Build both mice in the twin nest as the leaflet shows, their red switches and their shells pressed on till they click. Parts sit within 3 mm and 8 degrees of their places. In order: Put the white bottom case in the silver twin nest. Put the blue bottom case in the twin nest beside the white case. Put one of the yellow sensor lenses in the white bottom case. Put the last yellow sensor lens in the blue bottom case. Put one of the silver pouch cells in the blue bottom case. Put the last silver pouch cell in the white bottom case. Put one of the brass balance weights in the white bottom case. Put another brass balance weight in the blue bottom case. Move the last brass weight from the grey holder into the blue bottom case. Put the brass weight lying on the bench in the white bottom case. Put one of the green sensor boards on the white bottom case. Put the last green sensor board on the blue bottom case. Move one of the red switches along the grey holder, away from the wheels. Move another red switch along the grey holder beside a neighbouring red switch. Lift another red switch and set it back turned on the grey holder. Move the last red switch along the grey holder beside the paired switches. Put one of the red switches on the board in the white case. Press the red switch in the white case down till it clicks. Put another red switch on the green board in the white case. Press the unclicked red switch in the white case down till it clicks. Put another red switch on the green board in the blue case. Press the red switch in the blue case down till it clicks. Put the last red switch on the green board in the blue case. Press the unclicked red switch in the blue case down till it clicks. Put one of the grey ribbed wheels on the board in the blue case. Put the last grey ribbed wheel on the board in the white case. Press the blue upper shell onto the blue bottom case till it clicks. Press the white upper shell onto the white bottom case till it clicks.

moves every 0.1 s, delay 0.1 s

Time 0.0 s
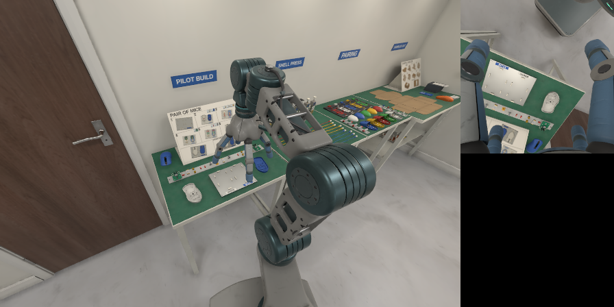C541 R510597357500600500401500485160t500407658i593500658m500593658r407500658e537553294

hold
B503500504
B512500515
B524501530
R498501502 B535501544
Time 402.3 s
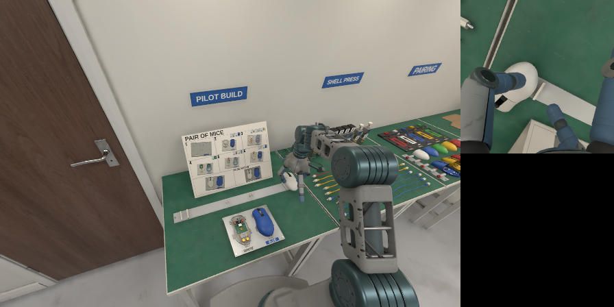C541 R573660388500600500400500495059t500460658i624500638m500538658r376500638e574570318

R509503523500496500500
R509503521500496500500
R507502519500497500500
R504501513500498500500
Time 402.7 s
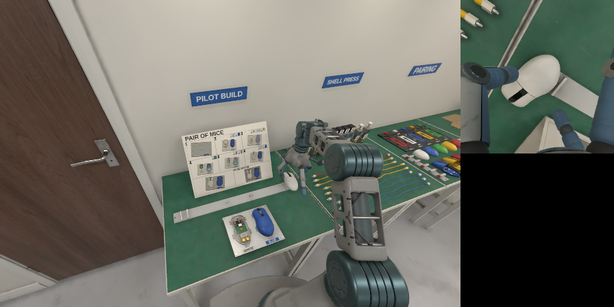C541 R577661397500600500401500488075t500453658i624500638m500547658r376500638e574575327

hold
R501500500
hold
hold
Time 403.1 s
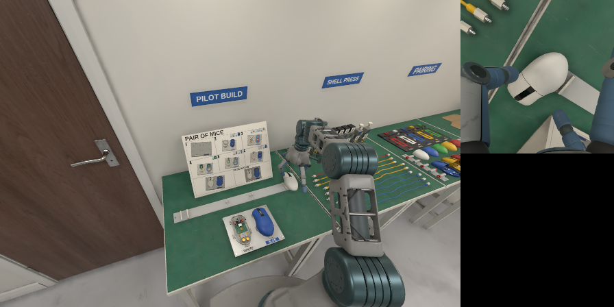C541 R577661400500600500401500487075t500453658i624500638m500547658r376500638e575577331

R500510500500503500500t500501500m500499500
R501519501500505500500
R501524501
R500523500
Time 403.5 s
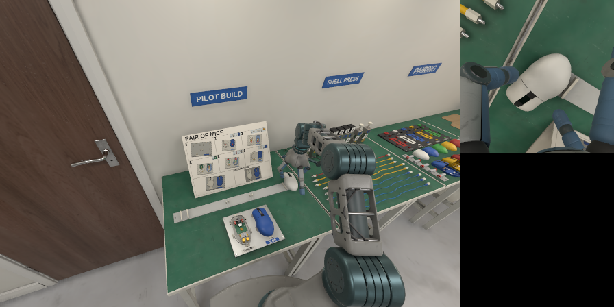C541 R578666400500600500400500492074t500453658i624500638m500547658r376500638e575578331

R500518499e501509503
R500512500e501507501
R501506500e501504500
hold
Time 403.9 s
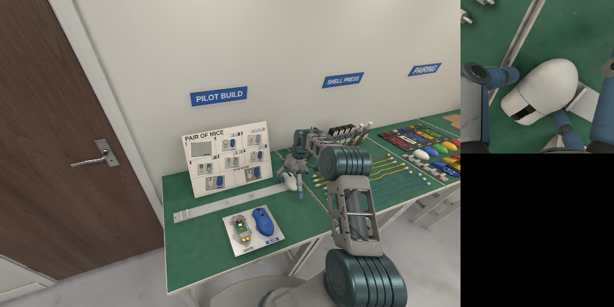C541 R578673400500600500400500492074t500454658i624500638m500547658r376500638e575582333

hold
hold
Rt500506500m500494500
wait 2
Rt500506500m500494500
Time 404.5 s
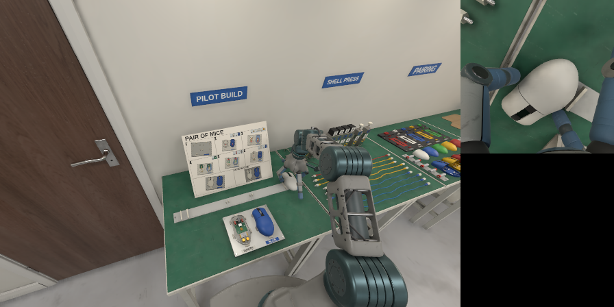C541 R578673400500600500400500492069t500457658i624500638m500545658r376500638e575582333

Rt500506500m500494500
Rt500506499m500493499
Rt500507499m500493499
Rt500501499m500497499
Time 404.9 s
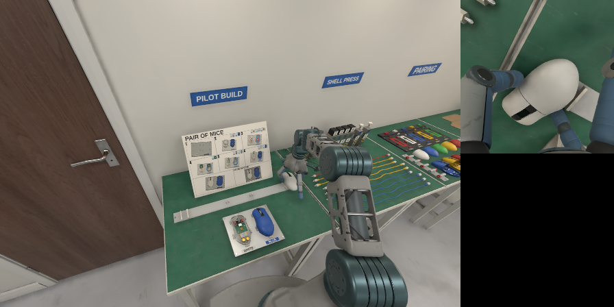C541 R578672400500600500400500492061t500462658i624500638m500542658r376500638e575582333

Rt500504499i499500501m500494498r501500501
Ri497500503m500493498r503500503
Ri495500504r505500504
Ri495500504m500494499r505500504
Ri496500503r504500504
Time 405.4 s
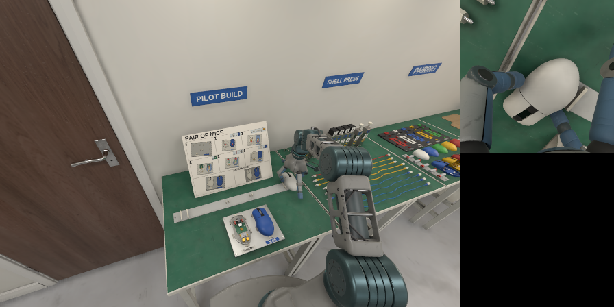C541 R578673400500600500400500492058t500463657i621500641m500541657r379500641e575582333

Ri494500505r507500505
Ri494500505
R499500500r503500502
R499496500i500500499r503500502
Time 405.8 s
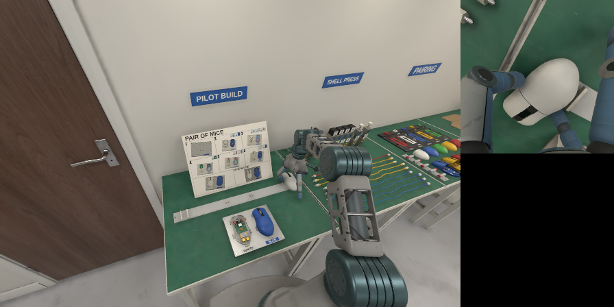C541 R578673400500600500400500492058t500463657i615500646m500541657r386500646e575582333

R500491500
R500486500
R500487500i498500502
hold
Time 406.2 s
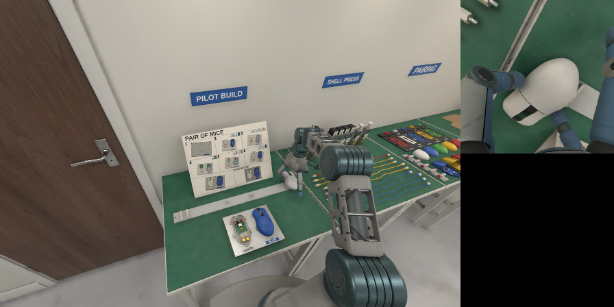C541 R578669400500600500400500492058t500463657i614500646m500540658r388500648e575580332

hold
Ri499500500
Ri502500498
R499497494
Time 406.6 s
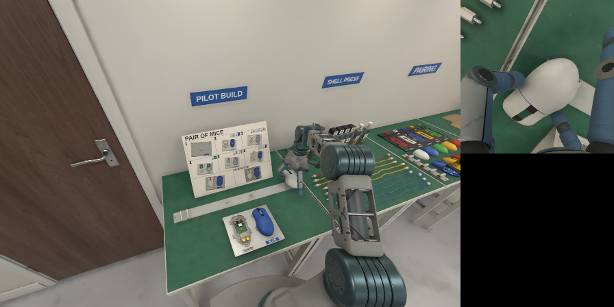C541 R578668400500600500400500492058t500463657i612500648m500540658r388500648e575580332

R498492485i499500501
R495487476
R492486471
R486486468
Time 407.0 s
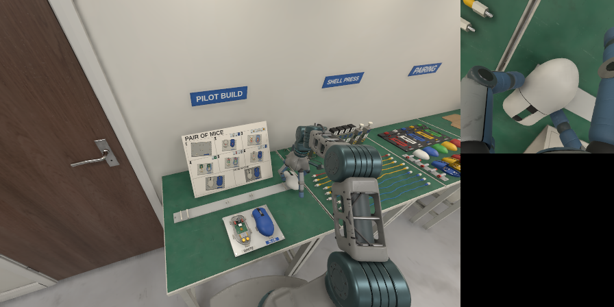C541 R577665394500600500400500492058t500463657i612500648m500540658r388500648e575576326

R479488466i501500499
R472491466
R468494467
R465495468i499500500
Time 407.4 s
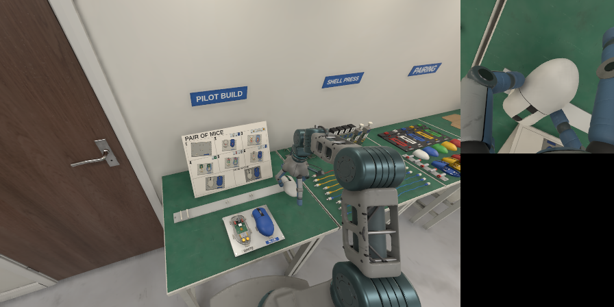C541 R568660380500600501400500492058t500463657i612500648m500540658r389500648e572567313

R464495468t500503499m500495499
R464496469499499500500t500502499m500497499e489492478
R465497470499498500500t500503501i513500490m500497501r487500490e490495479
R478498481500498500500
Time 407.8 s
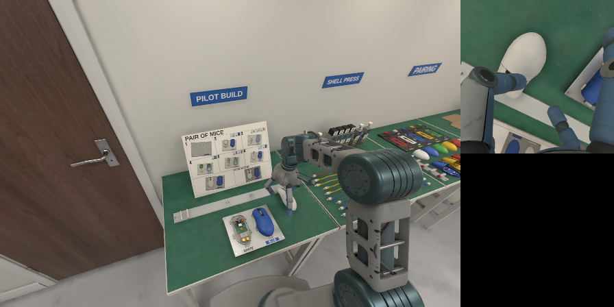C541 R553658366501600500400501491049t500467656i611500648m500535656r389500648e568562303

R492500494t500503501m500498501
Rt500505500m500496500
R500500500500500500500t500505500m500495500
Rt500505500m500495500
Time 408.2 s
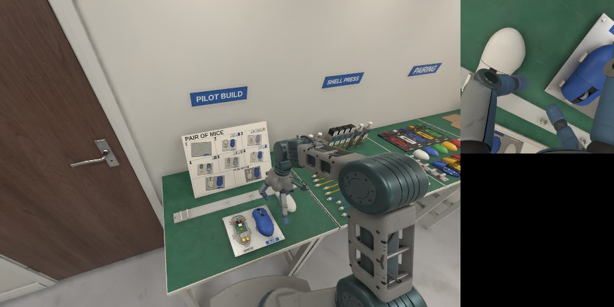C541 R547658361501600501401501490042t500471658i624500638m500532657r376500638e566561299

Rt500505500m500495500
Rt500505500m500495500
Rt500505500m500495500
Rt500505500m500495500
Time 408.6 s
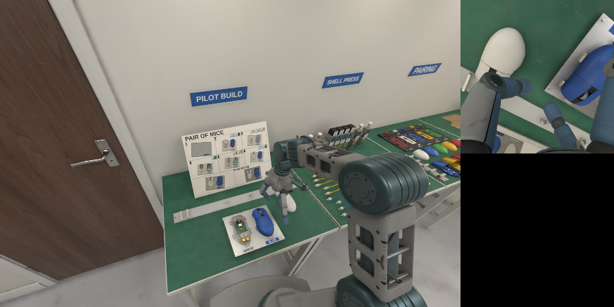C541 R547658361501600501401501490029t500478658i624500638m500526657r376500638e566561299

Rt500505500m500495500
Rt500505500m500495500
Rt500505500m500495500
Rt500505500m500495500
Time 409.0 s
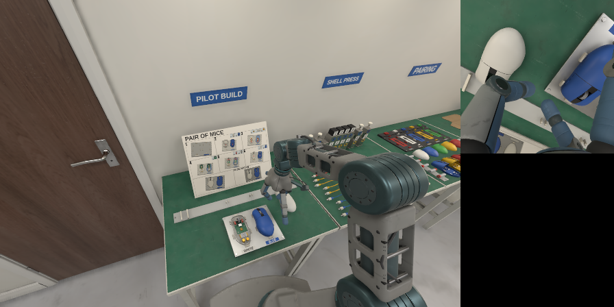C541 R547658361501600501401501490017t500484658i624500638m500520657r376500638e566561299

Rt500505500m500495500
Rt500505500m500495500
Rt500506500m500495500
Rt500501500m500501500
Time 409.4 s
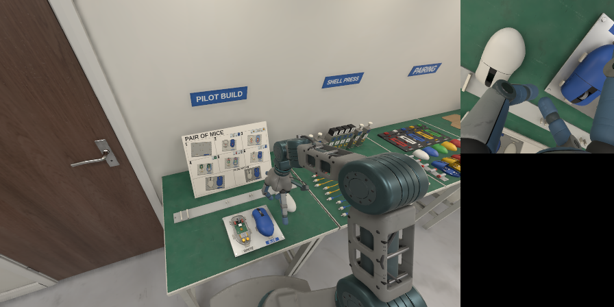C541 R547658361501600501401501490005t500490658i624500638m500514657r376500638e566561299

R506501503500498500500t500482500m500514500
R514503507500495500500t500473499m500526500
R520505510500492500500t500465500m500531500
R522506511500491500500
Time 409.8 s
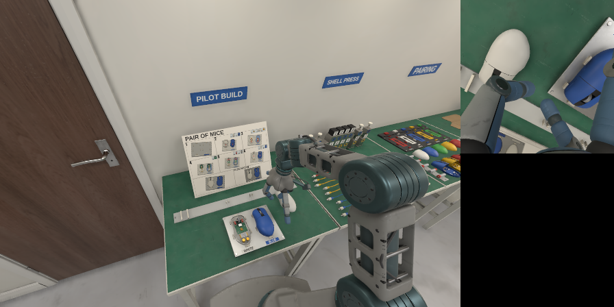C541 R550658363501600501401501486028t500477658i624500638m500524658r376500638e567561300

R523506511499491501500
R523505512499491501500
R521505511500492500500
R517504509501494500500
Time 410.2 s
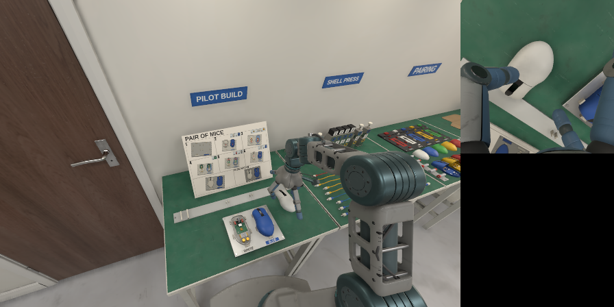C541 R560661368500600500404500473074t500453658i624500638m500546658r376500638e570563304

R511502505500496500500
R505501502
hold
hold
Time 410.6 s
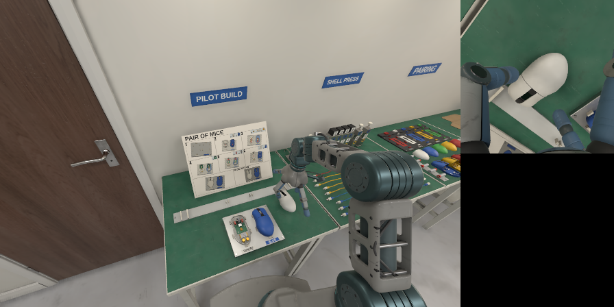C541 R565662370499600499406499466075t500453658i624500638m500547658r376500638e572565306

R500509500
R500518500501500499500
R500522500
R500521499500500500500
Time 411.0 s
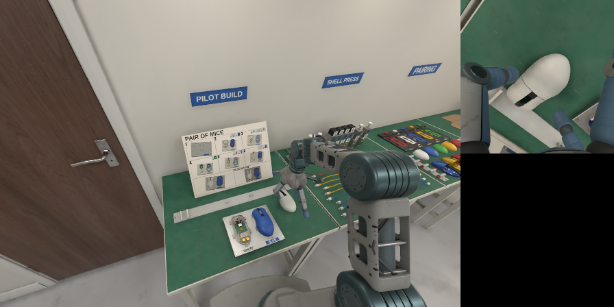C541 R565666370500600500406500466075t500453658i624500638m500547658r376500638e571566308

R500516500
R500511500
R499505500
R500502500
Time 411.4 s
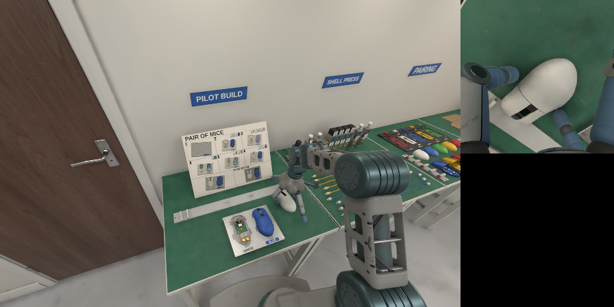C541 R565673370500600500406500466075t500453658i624500638m500547658r376500638e571568310

hold
hold
Rt500506500m500495500
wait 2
R499502499t500506500m500495500
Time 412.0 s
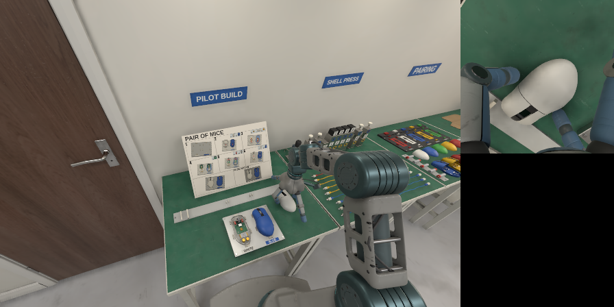C541 R565673371500600500406500467070t500455658i624500638m500545658r376500638e571568311

Rt500506500m500495500e501503498
Rt500507500m500495500
Rt500507499m500495500
Rt500507499m500494500
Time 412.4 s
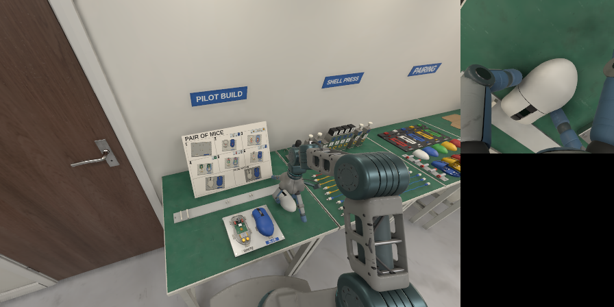C541 R565673371501600500406501467062t500460658i624500638m500541658r376500638e571568310

Rt500503499m500498500
Rt500505498i497500502m500495498r502500502
Ri495500504r504500503
Rt500505499i493500506m500494499r505500504
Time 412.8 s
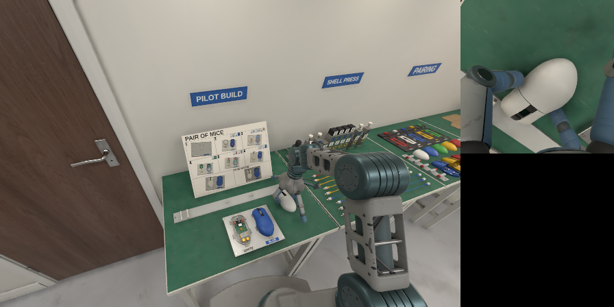C541 R565673370500600500406500466059t500462658i624500639m500539658r376500638e571568310

Rm500494499r505500504
Ri495500504r507500505
Ri494500504
R500500500r505500504
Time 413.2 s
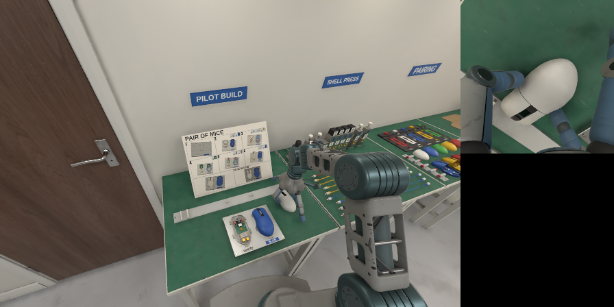C541 R565673370500600500406500466058t500462658i617500644m500539657r382500643e571569310

R500498500
R500494500
R500489500i499500501r502500501
R500488500
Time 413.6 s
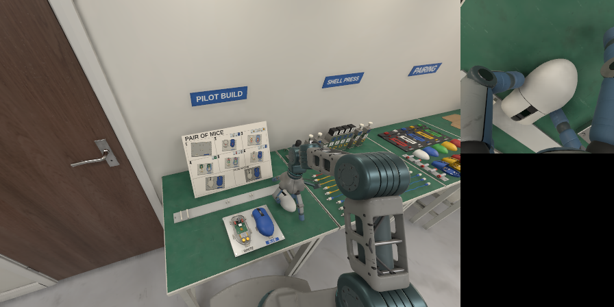C541 R565672370500600500406500466058t500463658i612500647m500540658r387500647e571568310

R500488500
R500490500
hold
hold
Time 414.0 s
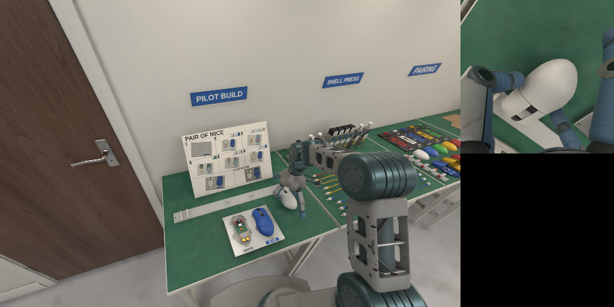C541 R565667370500600500406500466057t500463658i611500648m500540658r389500648e571566308

hold
R494494496t500505499i498500501m500491498r502500501
R488487492i496500503m500490497r504500503
R484484489i494500504r504500503
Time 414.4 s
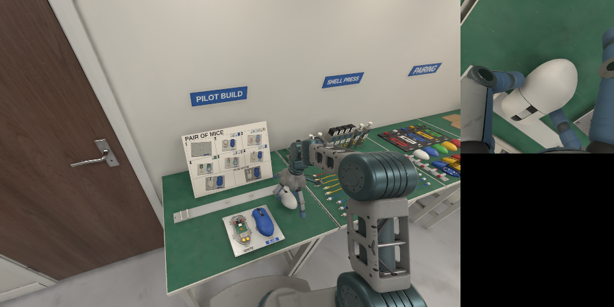C541 R564666370500600500406500467057t500463658i611500648m500539658r389500648e571566307

R482485489t500506498i494500503r504500503
R479488487i496500502r505500503
R475491484i497500502
R472495481
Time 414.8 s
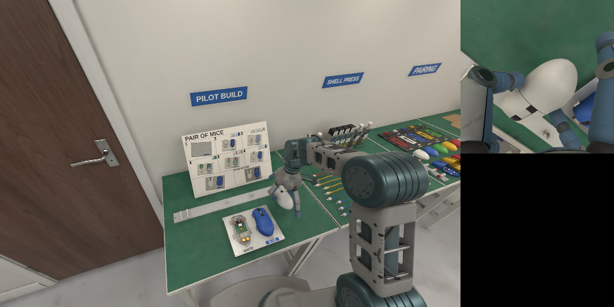C541 R556660365500600500406500467056t500463658i604500652m500539657r394500651e569562301

R470498480499500500500
R470499480
R470500480499500501500r502500501e492499490
R469500479499500501500
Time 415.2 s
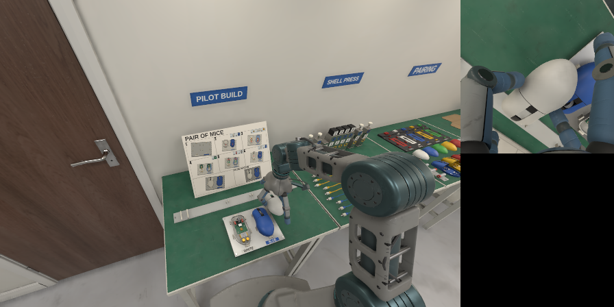C541 R544658356501600500406500467056t500463657i603500653m500539657r396500653e565559297

R469500479
R469500480498500501500
R470500480
R470499479
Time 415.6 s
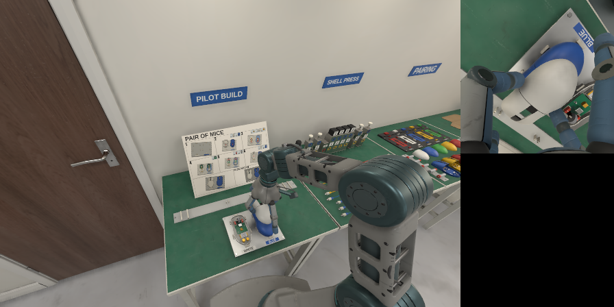C541 R531658347500600498406499467056t500463657i603500654m500539657r398500653e562559293

R469500479
R470502480499500500500
R472504482
R478508486
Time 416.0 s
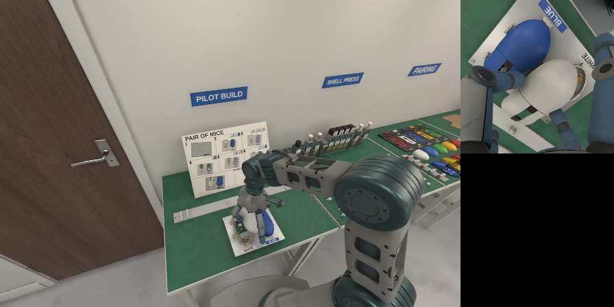C541 R517658339500600498406499467056t500463657i603500654m500539657r398500653e558558292

R485512489499500501500
R493515494
R497515498
R499510500
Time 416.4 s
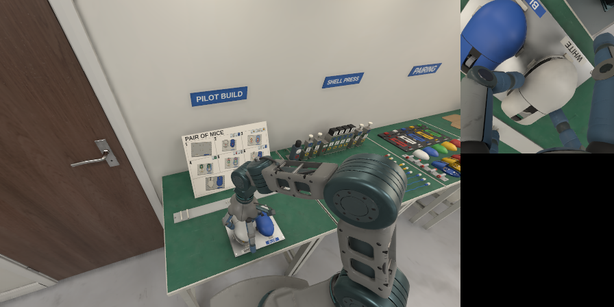C541 R510663334499600497406498467056t500463657i603500654m500539657r398500653e554559293

hold
hold
hold
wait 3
R500501501
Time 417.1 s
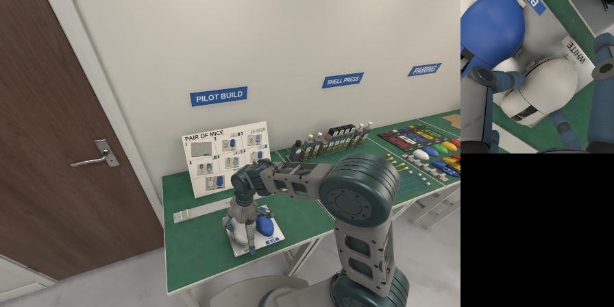C541 R510666334499600497406498467057t500463657i603500654m500539657r398500653e553560294

R500502501
R500503501
R501503500
R501503500
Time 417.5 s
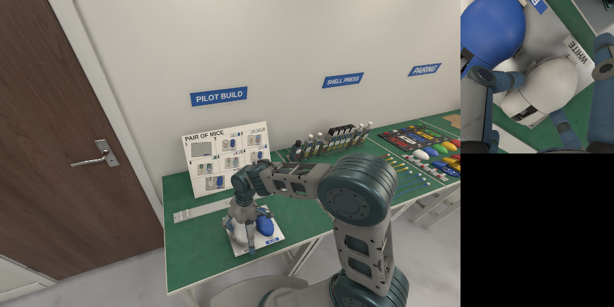C541 R510667334499600497406498467057t500463657i603500654m500539657r398500653e553560295

R500503500
R500503500
R500503500
hold
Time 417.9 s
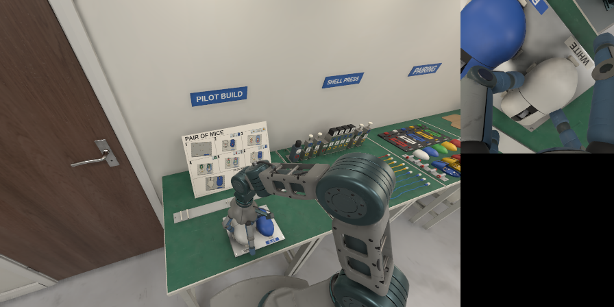C541 R510668334499600497406498467057t500463657i603500654m500540657r398500653e552560295

hold
Rt500507498i501500499m500486496r499500499
Rt500514495i502500498m500476491r497500499
Rt500522492i501500499m500465485r499500500
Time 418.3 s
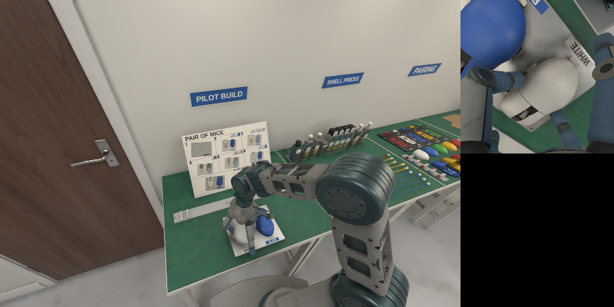C541 R510668334499600497406498467057t500463657i603500653m500540657r398500653e552560296

Ri497500501m500464484r502500501
Rt500522492i495500503
Ri495500503r503500502
Ri496500502r504500502
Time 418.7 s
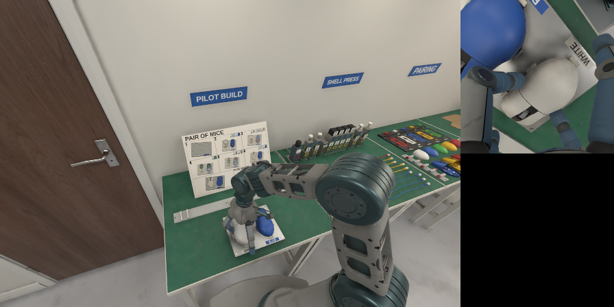C541 R510668334499600497406498467056t500464657i601500654m500539657r399500654e552560296

R499502500
R499503500
R499505500
R500508500
R500511500
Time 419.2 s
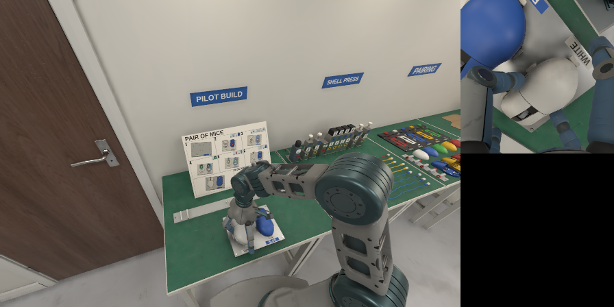C541 R510669334499600497406498467055t500464657i598500656m500539657r402500656e552560296

R500513500t500523491m500465485
hold
R500512499
hold
hold
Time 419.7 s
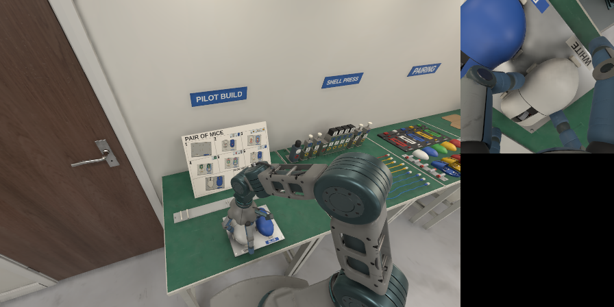C541 R510669335499600497406498467055t500464656i598500656m500539657r402500656e551561297

R500506500
R500501500
R500500500
hold
hold
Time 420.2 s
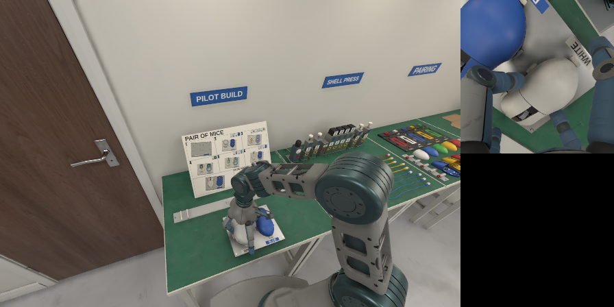C541 R510669334499600497406498467056t500464656i598500656m500539657r402500656e552560296

Rt500512496m500482494
Rt500499500m500500499
Rt500498500m500502500
Rt500496500m500504500
Rt500493500i508500496m500505500r492500496
Rt500492500i515500492m500506500r485500491
Rt500495501i515500491m500503501r480500487
